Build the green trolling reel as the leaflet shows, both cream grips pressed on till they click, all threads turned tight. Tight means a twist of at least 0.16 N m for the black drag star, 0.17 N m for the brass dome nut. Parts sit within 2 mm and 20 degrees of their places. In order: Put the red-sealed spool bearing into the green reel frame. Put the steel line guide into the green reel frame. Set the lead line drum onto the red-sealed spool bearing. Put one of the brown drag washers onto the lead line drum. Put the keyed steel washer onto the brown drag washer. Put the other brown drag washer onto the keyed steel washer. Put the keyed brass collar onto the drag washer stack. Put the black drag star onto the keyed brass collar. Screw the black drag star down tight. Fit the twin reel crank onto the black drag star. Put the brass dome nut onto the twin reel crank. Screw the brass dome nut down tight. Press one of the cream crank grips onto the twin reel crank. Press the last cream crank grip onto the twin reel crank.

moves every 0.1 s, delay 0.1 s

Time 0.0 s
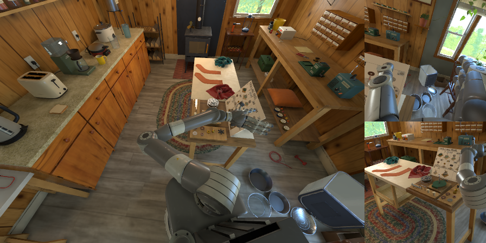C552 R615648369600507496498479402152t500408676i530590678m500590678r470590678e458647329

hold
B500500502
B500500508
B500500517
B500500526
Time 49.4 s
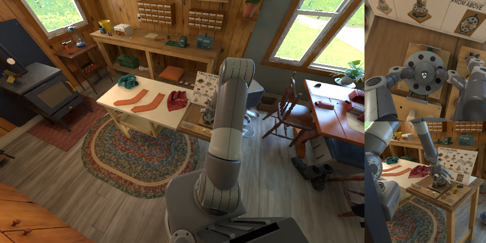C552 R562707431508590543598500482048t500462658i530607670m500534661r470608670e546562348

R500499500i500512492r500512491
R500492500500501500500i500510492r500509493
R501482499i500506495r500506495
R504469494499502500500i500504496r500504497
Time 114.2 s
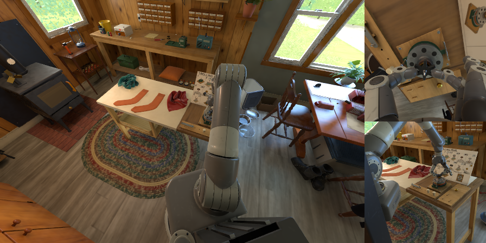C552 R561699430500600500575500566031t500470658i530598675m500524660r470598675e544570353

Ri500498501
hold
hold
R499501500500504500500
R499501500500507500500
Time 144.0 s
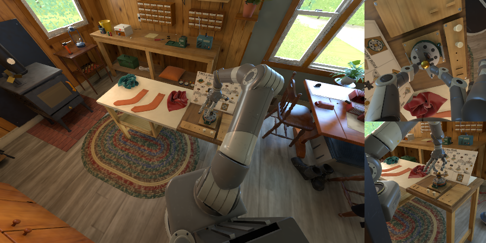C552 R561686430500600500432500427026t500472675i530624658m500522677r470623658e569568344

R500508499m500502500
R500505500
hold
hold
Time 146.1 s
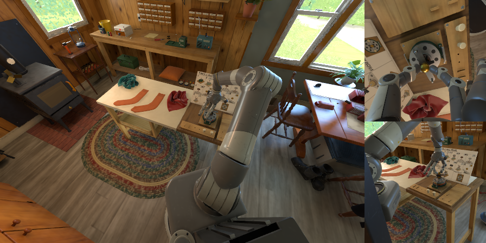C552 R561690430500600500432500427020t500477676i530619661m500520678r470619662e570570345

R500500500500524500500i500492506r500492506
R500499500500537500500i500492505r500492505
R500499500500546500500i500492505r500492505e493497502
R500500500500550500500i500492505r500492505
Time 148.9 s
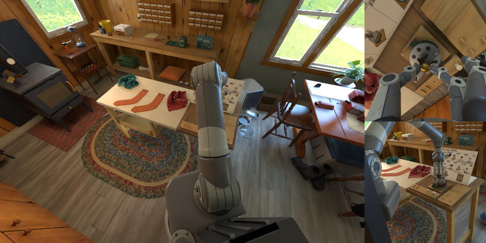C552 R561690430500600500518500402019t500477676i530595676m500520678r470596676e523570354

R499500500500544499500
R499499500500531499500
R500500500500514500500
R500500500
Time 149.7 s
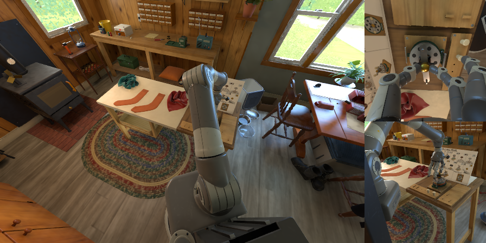C552 R561690430500600500461500408019t500477676i530595676m500520678r470596676e516574356

Rt500501500m500499500
Rt500499500m500501500
Rt500497500m500502500
R500500500t500496500m500503500
hold
Rt500499500i500509496m500502500r500508496
Ri500516492r500516491
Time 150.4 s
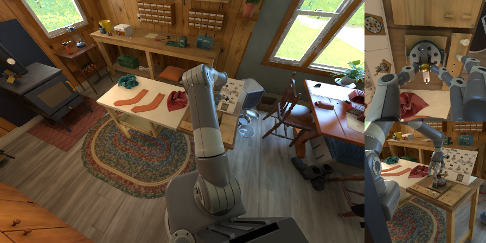C552 R561690430500600500461500408027t500473676i530595676m500524679r470596676e516574355

R500500500500493500500i500517490m500501499r500517490
R500500500500478500500i500516489r500516489
R500499500500463500500i500514490r500512491
R501499500500453500500r500509493
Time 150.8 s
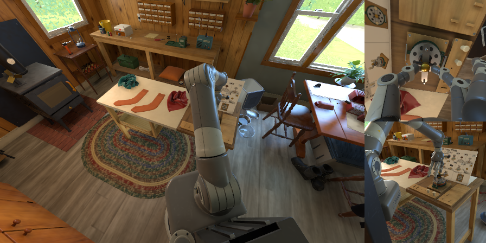C552 R561690430500600500492500400028t500473676i530618662m500525678r470617662e519572355

R500499500500449500500i500506495r500506496
R500499500500447500500r500504497
R500499500500447500500r500502498e523491495
R500500500500447500500
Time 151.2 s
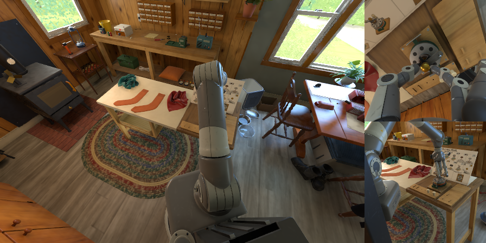C552 R561690430501600500559500419028t500473676i530624658m500525678r470624658e525568354

R500500499500447501500
R500500499500447501500r500503497
R500500500500447500500r500503497
R500499500500447500500r500503497
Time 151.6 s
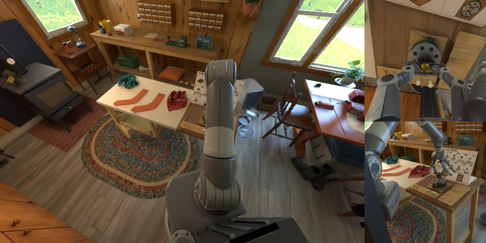C552 R561690430500600500599500488028t500473676i530624657m500525678r470619662e535565352

R500499500500447500500r500503497
R500500500500447500500r500503497
R500500500499447500500r500503497
R500500500499447500500
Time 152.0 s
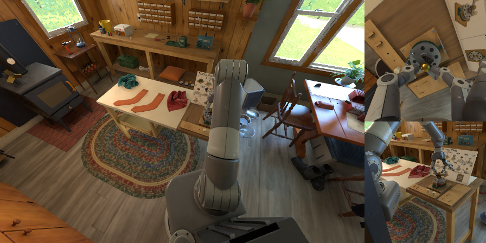C552 R561690430500600501576500565028t500473676i530624657m500525678r470617664e542564350

R500500500500448501500r500505496
R500500500500448501500r500506495
R500500499500447500500r500505496
R500500500500447500500r500505496e519502497
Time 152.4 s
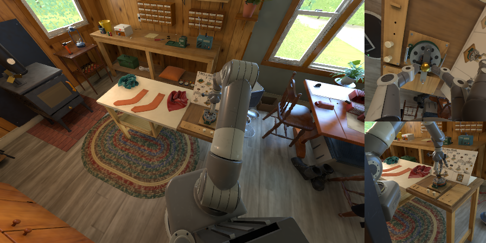C552 R561690430500600500504500600028t500473676i530624657m500525678r470619662e550565349

R500500500500447500500r500505496
R501500500500447500500r500505496
R500500500500447500500
R500500500500447500500
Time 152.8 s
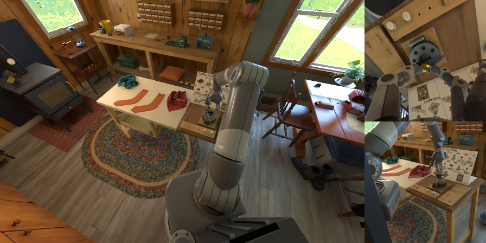C552 R561690430500600500430500571028t500473676i530624657m500525678r470624658e558566348

R500500500500447500500
R500500500500447500500r500502498
R500500500500448500500
R500501500500449500500
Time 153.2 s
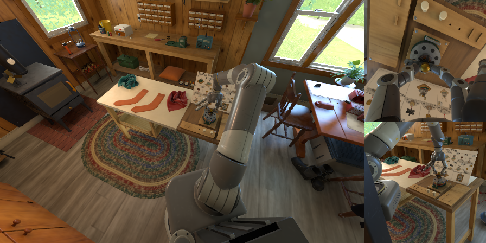C552 R561690430500600500400500497028t500473676i530624657m500525678r470623659e564568346

R500501500500452500500
R499501500500457500500r500503497
R500500500500467500500e510505498
R500500500500484500500
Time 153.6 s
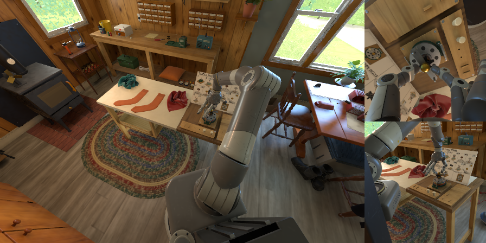C552 R561690430500600500429500429028t500473676i530624657m500525678r470623659e570571345

R500500500500496500500
hold
hold
Rt500506499m500496500r500502498
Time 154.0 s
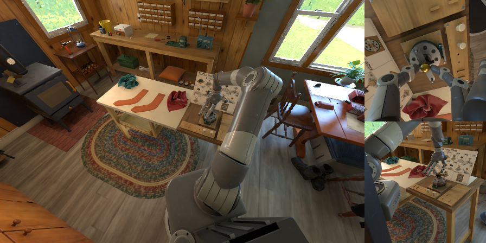C552 R561690430500600500432500427028t500473676i530624657m500525678r470622659e570571345

hold
Rt500506499m500496500
Rt500500499m500495500
Rt500501499m500498499
Rt500505499i500496503m500494498r500501499
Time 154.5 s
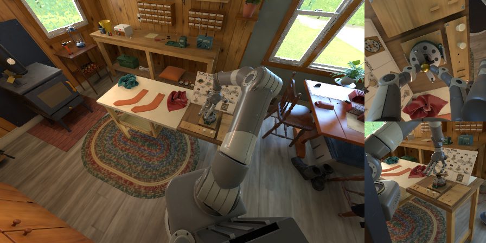C552 R561690430500600500432500427021t500476676i530624657m500521678r470621660e570571345

Rt500508498i500493506m500491496r500496503
Ri500492506m500491497r500493506
R500500500500506500500i500492506m500491497r500492506
R500500500500521500500i500492506r500495504
R500500500500535500500i500492505r500496503
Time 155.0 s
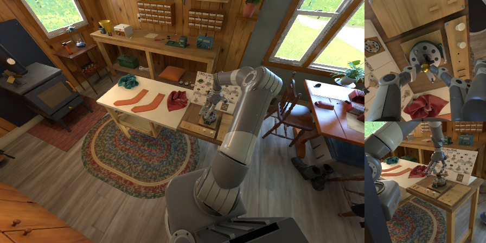C552 R561690430500600500429500429019t500478676i530616664m500520677r470613667e570571345

R500500500500544500500i500492505r500496503
R500500500500549500500i500492505r500497502
R500500500500552500500i500492505
R500500500500553500500i500492504
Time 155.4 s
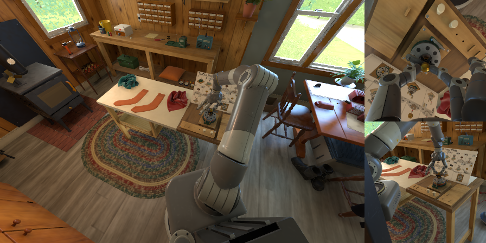C552 R561690430500600500401500486019t500478676i530606670m500520677r470608670e565569346

R500500499500554500500i500492504
R500500499500554500500e489497502
R500500500500553500500
R500500500500553500500
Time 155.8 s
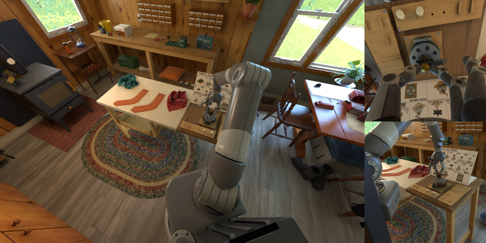C552 R561690430500600500423500563019t500478676i530597675m500521678r470605672e560567347

R500500500500553500500
R499500500500553500500
R500500500500553500500
R500500500500553500500
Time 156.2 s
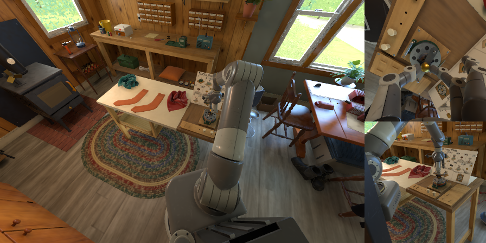C552 R561690430500600500494500600019t500478676i530596676m500521678r470605672e553565349

R500500500500553500500
R500500500500553500500
R500500500500553500500
R499500500500553500500
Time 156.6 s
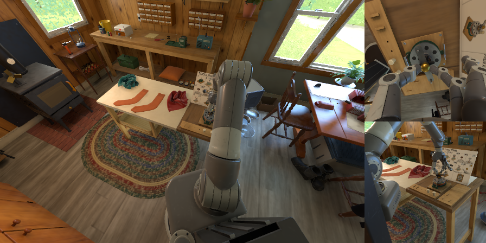C552 R561690430500600500569501573019t500478676i530596676m500520678r470605672e545565350

R500500500500553499500
R500500500500553499500
R500500500500553500500e484501502
R500500500501553500500
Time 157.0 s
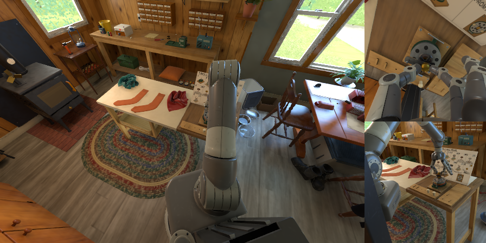C552 R561690430500600500600500499019t500478676i530596676m500520678r470605672e536566352

R500500500500553499500
R500500500500553499500
R500500500500553500500
R500500500500553500500
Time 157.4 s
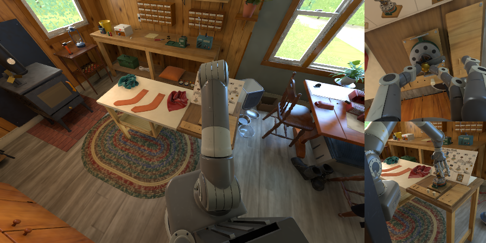C552 R561690430500600500567500426019t500478676i530596676m500520678r470605672e528568353

R500500500500553500500
R499501500500551500500t500504499i500501500m500494498r500503498e483509503
R500501500500545500500i500505498r500506496
R500501500499535500500i500506497r500507495
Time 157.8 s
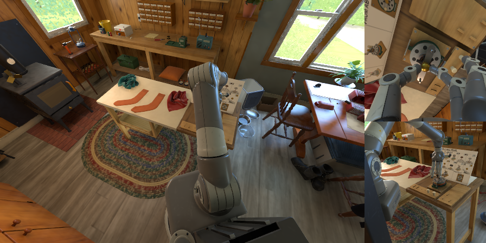C552 R561690430500600500493500400018t500479675i530596676m500520677r470605672e520571355

R500501500499518499500i500506497
Ri500505497r500504497
hold
hold
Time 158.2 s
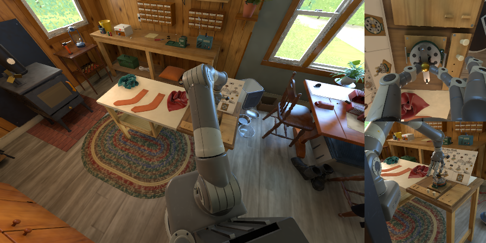C552 R561690430501600500461500408018t500479676i530603672m500520677r470609670e516573355

Rt500503499m500496499r500503498
Rt500501500i500499500m500499500r500501500
Rt500499500i500499501m500501500r500499500
Rt500497500m500502500r500499501
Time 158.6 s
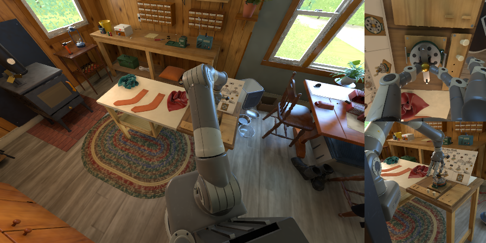C552 R561690430501600500461500408019t500478676i530604672m500521678r470610669e516573355

Rt500497500m500503500r500498502
Rr500497502
Rm500501500r500499500
Rt500498500i500502498r500504497
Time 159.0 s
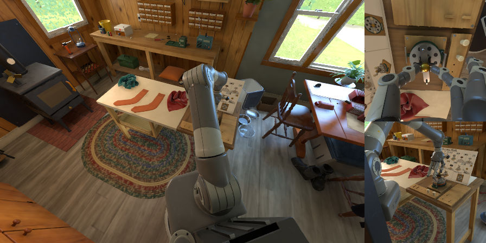C552 R561690430501600500461500408025t500475676i530604672m500524678r470605672e516574355

R500499500500495500500i500511493
R500499500500481500500i500516489r500513491
R500500500500467500500i500514490m500501500
R500500500500455501500i500510492r500515488
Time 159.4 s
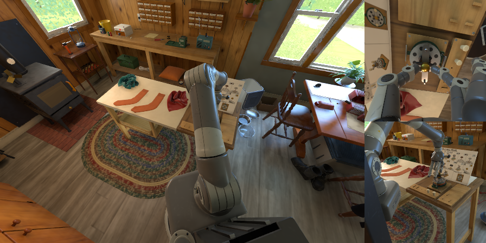C552 R561690430501600500481500402027t500474676i530616664m500524678r470611668e518573355

R500499500500449501500i500506495r500509492
R500499500500447500500i500504497r500508493
R499499500500447500500i500502498r500508493
R499499500500447500500i500501499e523491495
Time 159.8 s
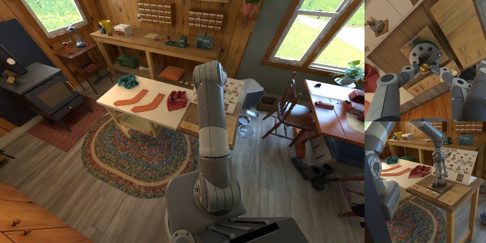C552 R561690430501600500556500417028t500474676i530624657m500525678r470619662e525569354

R500500500500447501500r500504496
R501500500500447501500r500501499
R500500499500447500500i500504496
R499499499500448500500
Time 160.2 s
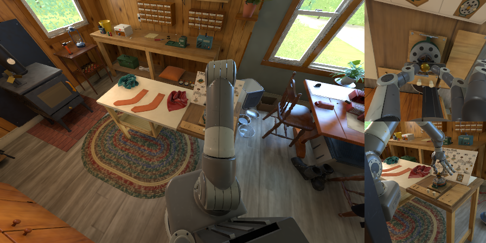C552 R561690430500600500600500495028t500474676i530622660m500525678r470625657e536565351

R500499500500448501500
R501500500500447501500i500503497
R501501500500447500500
R500500500500447500500
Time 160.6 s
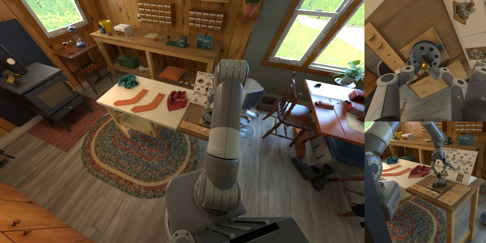C552 R561690430500600500579500562028t500474676i530621660m500525678r470625657e543564350

R499500499500447500500i500503497
R500500499500447500500
R500500500499447500500
R500500500499447500500i500503497
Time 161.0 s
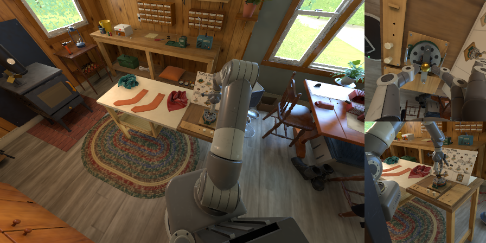C552 R561690430500600500508500600028t500474676i530620661m500525678r470625657e550564349

R500500500500447500500
R501500500500448500500i500503497
R500500500500447500500i500503497
R500500500500447500500i500503497e518505497
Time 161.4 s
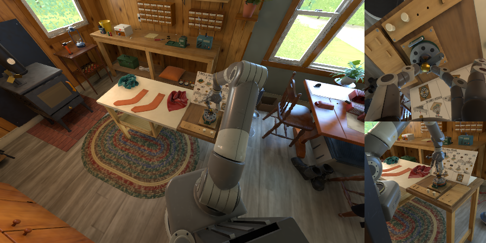C552 R561690430500600500433500574028t500474676i530618663m500525678r470625657e557566348

R500500500500447500500i500503497
R500500500500447500500
R499500500500447500500i500505496
R500500500500449500500
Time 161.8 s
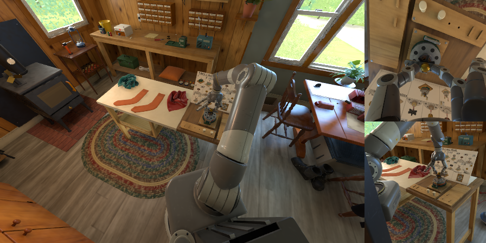C552 R561690430500600500400500501028t500474676i530616665m500525678r470625657e564568346

R501501500500451500500i500506495
R500501500500456500500i500505496
R499501500500465500500i500504496
R499500500500481500500
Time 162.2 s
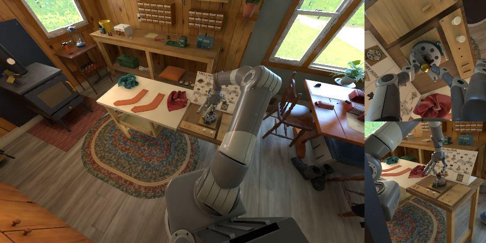C552 R561690430500600500424500435028t500474676i530622660m500525678r470625657e569570345

R500500500500494500500i500502498
hold
hold
Rt500505500m500495500
hold
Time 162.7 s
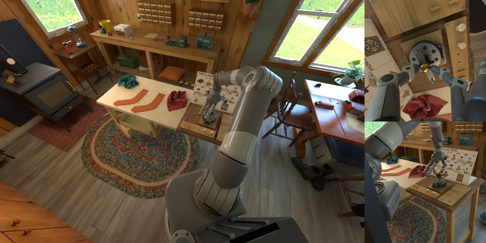C552 R561690430500600500432500427028t500474676i530624657m500525678r470625657e570570345

Rt500505500m500495500
Rt500501500m500499500
Rt500503499i500498502m500495498r500498502
Rt500506498i500493506m500490497r500494505
R500500500500504500500i500493506m500490496r500493506
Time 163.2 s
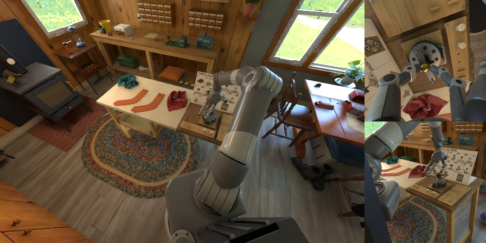C552 R561690430500600500432500427021t500477676i530624657m500521678r470625657e570570345

R500500500500518500500t500507498i500492506m500489497r500493506
R500500500500532500500i500492506r500492506
R500500500500543500500i500492506m500490497r500492506
R500500500499549500500i500492505r500492506e491497502
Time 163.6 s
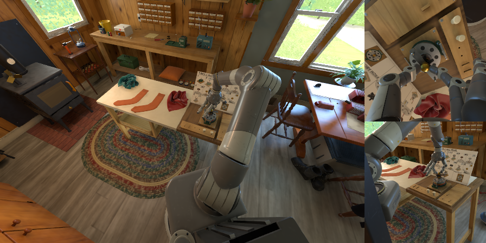C552 R561690430500600500415500447019t500478676i530615665m500520678r470616664e568569346

R500500500499552500500i500492505r500492505
R500500500500553500500i500492505r500495503
R500500499500553500500i500492505
R500500499500553500500i500493503r500496502
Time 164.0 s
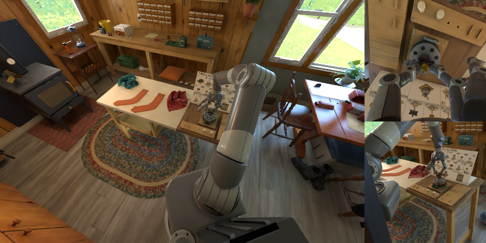C552 R561690430500600500403500523019t500478676i530605671m500520678r470606671e563568347

R500500500500553500500
R500500500500553500500i500497501r500495503
R500500500500553500500i500496502r500495502
R500500499500553500500
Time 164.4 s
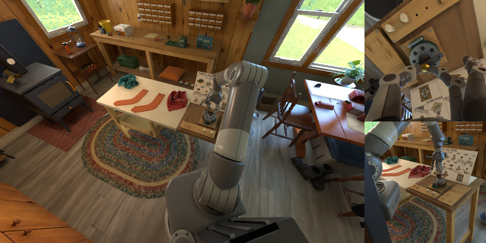C552 R561690430500600500451500587019t500478676i530598675m500520678r470602673e556566348

R500500499500553500500
R500500500500553500500r500496502e487498502
R500500500500553500500
R500500500500553500500
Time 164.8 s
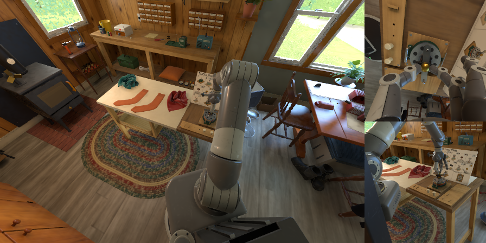C552 R561690430499600500530500595018t500478676i530594677m500520678r470598675e550565349

R500500500500553500500
R500501499500553499500
R500501499500553499500
R499500500500553500500
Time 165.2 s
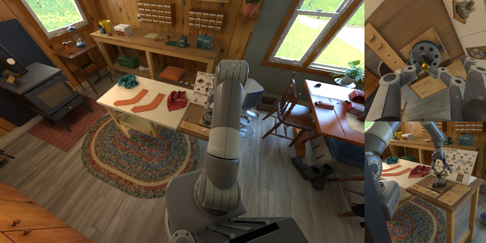C552 R561690430500600500590500543018t500478676i530594677m500520678r470595677e542565351

R499501500500553500500
R500501500500553500500
R500500500500553500500t500505498i500502499m500492497r500502499
R500501500500553500500i500504498r500503498e483505503
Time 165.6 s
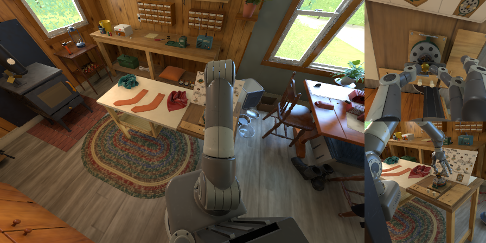C552 R561690430500600500589500454018t500478676i530594677m500520678r470595677e531567353

R500501500500553499500t500504498i500507497m500493497r500506497
R500500500500553499500i500507496r500507496
R499500500500553500500i500506497m500493498r500507497
R500501500500552500500
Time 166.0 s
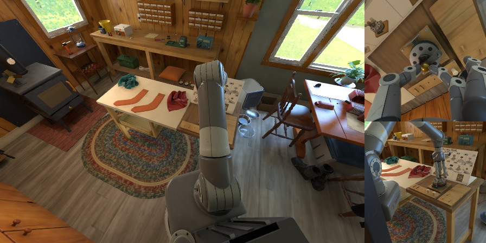C552 R561690430500600500536500407018t500479675i530600674m500520678r470600674e525569354

R500501500500546500500i500503498r500503498
R500501500500537500500
R500501500500522500500
hold
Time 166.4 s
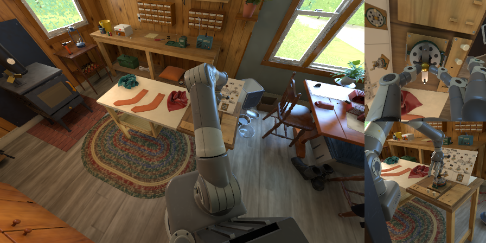C552 R561690430500600500467500406017t500479675i530604671m500520678r470605671e517573355

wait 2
Rt500502500m500497499
Rt500499500m500499500
Rt500498500m500502500
Rt500497500m500503500
Rt500497500
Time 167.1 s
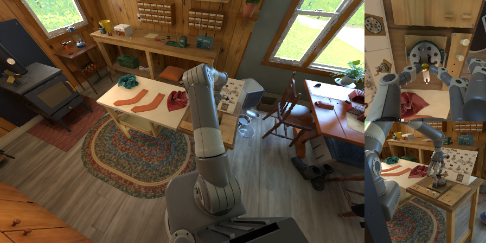C552 R561690430500600500461500408019t500478675i530605671m500521678r470605671e516573355

Rm500502500
hold
Rt500499500i500508495m500501500r500508495
R500500500500491500500t500498500i500512492m500501500r500512492
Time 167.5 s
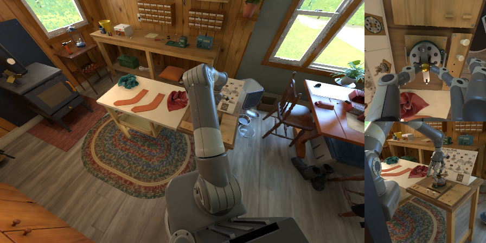C552 R561690430500600500461500408025t500475675i530605671m500523678r470606670e516573355

R500500500500476500500i500513491r500513491e511493498
R500499500500463500500i500510493r500511492
R500498500500453500500i500508494r500508494
R500499500500448500500t500499501i500505496
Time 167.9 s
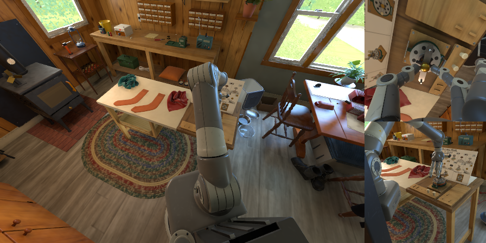C552 R561690430500600500503500400027t500474675i530620660m500524678r470621660e520571355

R500500500500447500500r500502498
R500499500500447500500i500502498
R500499500500447500500
R500499500500447500500
